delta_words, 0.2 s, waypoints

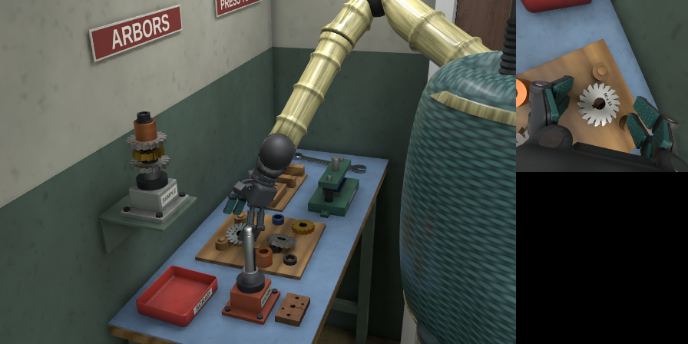R -73 709 1197, -44 90 5, -38 -23 90, 96. Camera 774, -1 42 91, 100 3 0

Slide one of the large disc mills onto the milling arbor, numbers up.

R left 7 down 16 away 1 ccw 1
